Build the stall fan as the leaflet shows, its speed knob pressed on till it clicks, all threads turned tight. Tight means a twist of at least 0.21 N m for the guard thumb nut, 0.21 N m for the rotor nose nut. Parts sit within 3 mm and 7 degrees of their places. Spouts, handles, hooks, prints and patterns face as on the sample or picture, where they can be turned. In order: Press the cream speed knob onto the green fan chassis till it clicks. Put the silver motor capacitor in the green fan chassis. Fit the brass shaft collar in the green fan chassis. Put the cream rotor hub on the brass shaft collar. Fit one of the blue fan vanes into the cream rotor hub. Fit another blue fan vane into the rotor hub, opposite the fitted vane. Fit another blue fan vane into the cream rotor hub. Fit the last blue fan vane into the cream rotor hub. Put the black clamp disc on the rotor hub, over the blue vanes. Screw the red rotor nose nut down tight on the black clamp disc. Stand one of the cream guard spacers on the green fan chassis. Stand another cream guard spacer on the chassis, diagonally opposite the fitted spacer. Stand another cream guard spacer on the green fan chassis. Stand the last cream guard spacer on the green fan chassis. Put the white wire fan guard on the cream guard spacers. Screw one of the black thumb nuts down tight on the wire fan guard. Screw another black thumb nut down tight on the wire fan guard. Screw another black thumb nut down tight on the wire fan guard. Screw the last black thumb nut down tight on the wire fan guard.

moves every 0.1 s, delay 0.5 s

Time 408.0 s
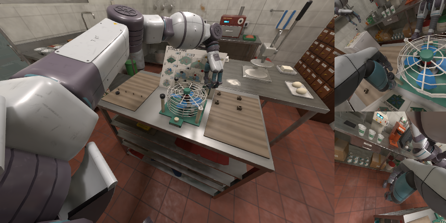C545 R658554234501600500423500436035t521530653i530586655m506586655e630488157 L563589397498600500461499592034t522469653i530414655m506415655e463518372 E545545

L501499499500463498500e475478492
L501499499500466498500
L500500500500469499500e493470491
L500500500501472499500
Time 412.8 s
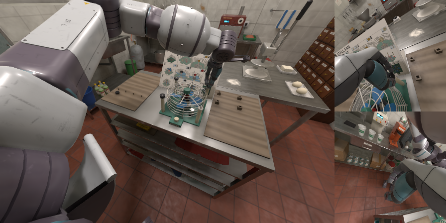C545 R658554234501600500423500436035t521530653i530586655m506586655e630488156 L564587398498600501477501403020t522464653i530422655m506425654e446506370 E545545

L499500501499533499500
L498499501499532499500e495509501
L499499501499531499500e500505501
L499500501499530500500
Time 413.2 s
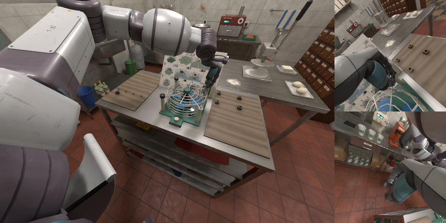C545 R658554234501600500423500436035t521530653i530586655m506586655e630488156 L564587397499600502425500434020t522463653i530422655m506425654e431510370 E545545

L499499501499531500500
L499500501499533500500
L499500501499535500500e522516506
L499499501499539501500
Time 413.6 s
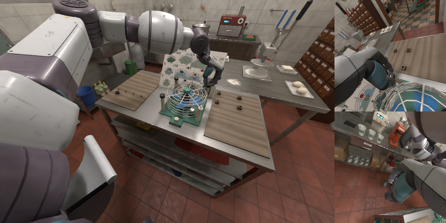C545 R658554234501600500423500436035t521530653i530586655m506586655e630488156 L563588397499600502403500476020t522463653i530422655m506425655e426514370 E545545

L499500502499543501500t499484496i499513496e540512506
L500500502499545501500
L500499502499545501500e553506502
L500500502499545502500
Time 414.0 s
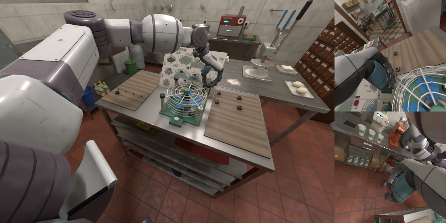C545 R658554234501600500423500436035t521530653i530586655m506586655e630488156 L563588397500600502403499523019t523463653i530422655m506425655e429521372 E545545

L500500502500544502500
L500500501500544502500e554502494
L500499501500545502500
L501499501501545502500e549496490
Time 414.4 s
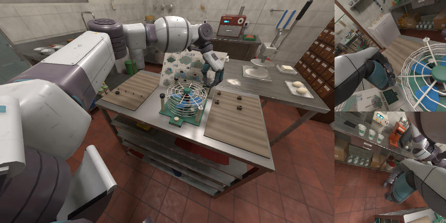C545 R658554234501600500423500436035t521530653i530586655m506586655e630488157 L563588397501600501435500576019t522463653i530422655m506425655e444526374 E545545

L501499501501544502500t499490497i500509497m501504498e542492489
L501499500501543502500t500498500i500502500m500501500e538479488
Re500500500 L501499501501541502500t500501500i500499500m500499500e532468486
L501499501501535501500e524466487
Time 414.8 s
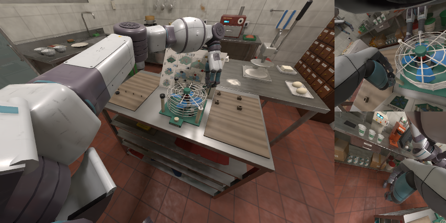C545 R658554234501600500423500436035t521530653i530586655m506586655e630488157 L562588398501600499494501600020t522463653i530421655m505425655e465528373 E545545

L500500500500528501500t500501500i500500499m500499500e517475490
L500500501500516501500t500501500i500500499m500499500
L500499501501504501500t500504500i500497500m500496500
L499500501501490501500t500506500i500494500m500491500
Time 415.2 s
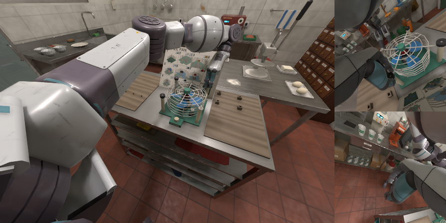C545 R658554234501600500423500436035t521530653i530586655m506586655e630488157 L563588398500600499555500584021t522464653i530421655m506424655e483524369 E545545

L499500500500478500500t500504500i500495500m500490499
L499501500500467500500i500498500m500495499e486506505
L499500500500459500500t499500500
L499499499500455500500m500501500e471503510
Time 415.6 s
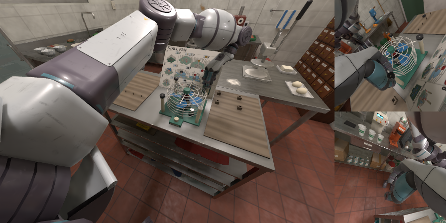C545 R658554234501600500423500436035t521530653i530586655m506586655e630488157 L563588398500600499579501561024t522465653i530419654m505422655e490514365 E545545

L499500500499455499500
L499500500499455498500m500501500
L499501499499455499500
L500500499499455499500
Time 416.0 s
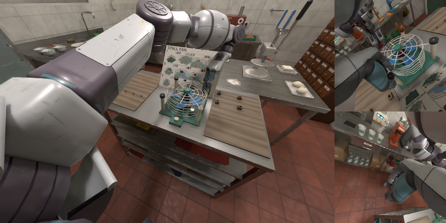C545 R658554234501600500423500436035t521530653i530586655m506586655e630488156 L563588398499600500553500585036t522470653i530414655m505413654e487516366 E545545

L500500499500455498500e441509507
L500499499500455498500
L499498499499455498500e446497500
L500497499500455498500
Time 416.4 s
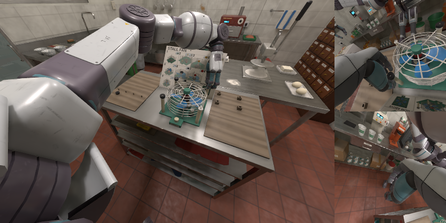C545 R658555234501600500423500436035t521530653i530586655m506586655e630488157 L563589398498600500490499600035t521470653i530414655m505414654e473518371 E545545

L500499499500455498500e458482494
L501500498500459498500
L501499499500463498500
L500500499500467498500e485473491
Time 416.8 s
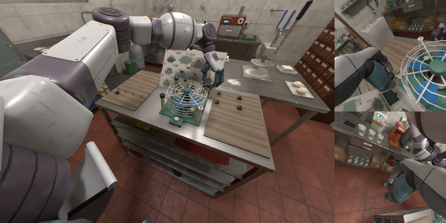C545 R658554234501600500423500436035t521530653i530586655m506586655e630488156 L563588397498600501432498573035t521470653i530414655m505414654e451519373 E545545

L500499500501470498500
L500499500501473499500
L501499499501474500500e500481494
L501500499500474500500e500493498
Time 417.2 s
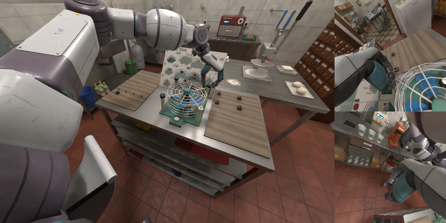C545 R658554234501600500423500436035t521530653i530586655m506586655e630488157 L563588397498600500402498519035t521470653i530414655m505414654e435512371 E545545

L501501499500473500500e499500500
L501501500501473500500e501508503
L501501500501470500500e504517506
L501499500501465500500e509522508
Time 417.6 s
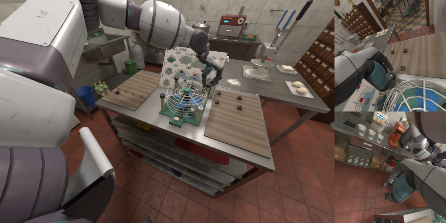C545 R658554234501600500423500436035t521530653i530586655m506586655e630488157 L563588397499600500403499477035t521470653i530414655m505414654e431500367 E545545

L501500500501461501500e517528510
L502500500501458501500
L501501500500456501500
L502499500501456501500
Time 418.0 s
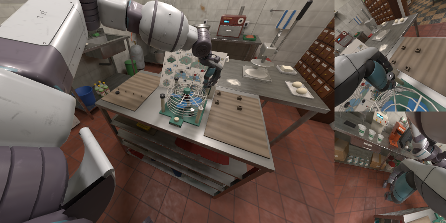C545 R658554234501600500423500436035t521530653i530586655m506586655e630488157 L564588398499600500420500440035t521470653i530414655m505414654e431500367 E545545

L501500500501456501500
L501500500500455501500e548497498
L500501500500455502500e551494495
L500500500500455502500e550494493
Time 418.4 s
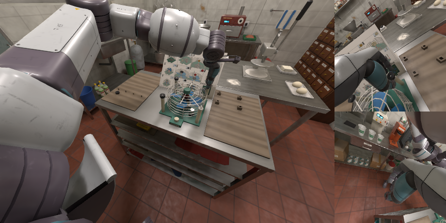C545 R658554234501600500423500436035t521530653i530586655m506586655e630488156 L564587398500600500466500406035t521470653i530414655m505414654e438509370 E545545

L501500500500455502500e545500493
L501500500499456502500e542504493
L500500499499459502500t500496500i499503500m500502500e538502492
L500500500499465501500t500494500i499505500m500504500e531496491
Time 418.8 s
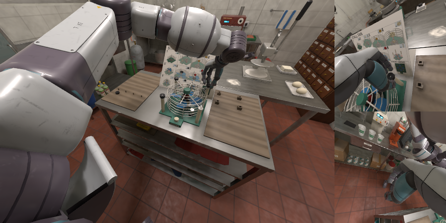C545 R658554234501600500423500436035t521530653i530586655m506586655e630488157 L564588398502600500531500405035t521470653i530414655m505414654e455508371 E545545

L500500500500476501500i500505500m500504500e523491491
L500499499500489501500t500495500i500505500m500504500
Lt500500499i500505500m500504501
Lt500501500i500505500m500504501
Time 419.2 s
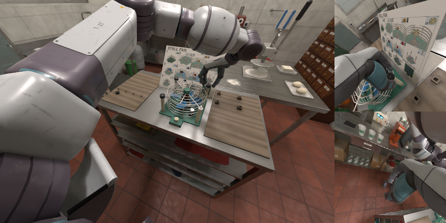C545 R658554234501600500423500436035t521530653i530586655m506586655e630488157 L564588398501600500582500442035t521470653i530414655m505415654e473508368 E545545

L500500500499500500500i500501500m500505500
L500500500i500499500m500506500
Lt500496499i500503499m500502499
L501500500500505500500t501490498i500507498m501502498
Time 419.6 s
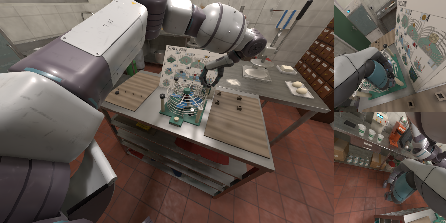C545 R658554234501600500423500436035t521530653i530586655m506586655e630488157 L564588398499600501595501468024t521464654i530421655m505419654e482505365 E545545

L501500500500515500500t501487497i500509498m501503498
L501500500500527500500t501487497i500509498m501505498e484491502
L500500499500537500500
L500500499500542500500t501487497i499510497m500506498e466488504
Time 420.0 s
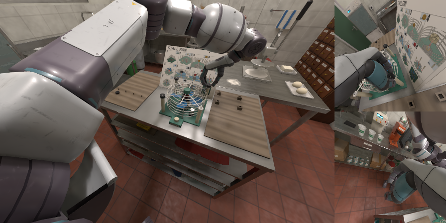C545 R658554234501600500423500436035t521530653i530586655m506586655e630488157 L564588398499600500595501468023t521466654i530422655m505424656e483505365 E545545

L500500499500544499500t501485496i499511497m500507498
L500501499500544499500t501483495i499512496m500507497e454505509
L500501499500544499500
L499501499500544499500
